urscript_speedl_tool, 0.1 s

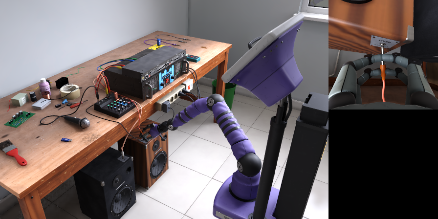R -155 1173 1648, -78 54 31, -29 13 -95, 0, tips 18 -6 129, 18 3 130, -18 11 130, -18 -12 130. Camera 1613, -1 51 86, 100 1 0

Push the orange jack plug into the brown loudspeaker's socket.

speedl(in_tool([0.014, -0.003, -0.001, -0.01, -0.08, 0.02]), a=5)
rq_move(255)
set_thumb([0.000, -0.030, 0.040])
set_index([0.000, 0.050, 0.060])
set_middle([0.000, 0.041, 0.050])
set_ring([0.000, -0.049, 0.060])
